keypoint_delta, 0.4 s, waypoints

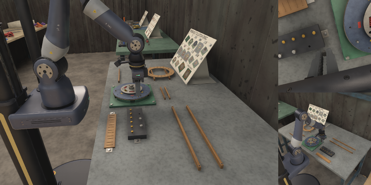R -17 394 770, 0 100 0, -8 0 100, 10. Base. Camera 498, -1 46 89, 100 3 0

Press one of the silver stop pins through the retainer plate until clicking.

R487500660500500511501500490 B500500500
